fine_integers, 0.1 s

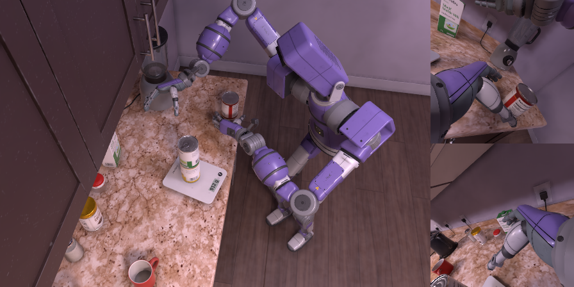R 562 -351 245, 66 59 -47, 69 -72 8, 96, tips 15 -12 123, 22 105 124, 4 106 125, -12 107 122. L 287 -280 94, -61 -69 -39, -75 66 0, 96, tips 15 13 123, 21 -106 124, 4 -106 126, -13 -107 122. Camera 963 569 1377, -34 -48 -81, -82 58 0
56226,-35071,24524,-22451,-9719,-13972,9600,1529,-1225,12276,2153,10543,12429,406,10623,12547,-1221,10723,12186,28676,-27952,9434,8361,-18288,5497,9600,1502,1260,12288,2101,-10559,12413,388,-10632,12559,-1274,-10723,12180

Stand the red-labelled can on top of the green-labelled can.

57845,-37831,25120,-23106,-9515,-14128,9600,1550,-1201,12313,2144,10492,12509,412,10641,12544,-1215,10718,12189,28710,-28920,9259,8379,-18295,5527,9600,1505,1262,12293,2093,-10584,12468,392,-10629,12563,-1269,-10720,12182
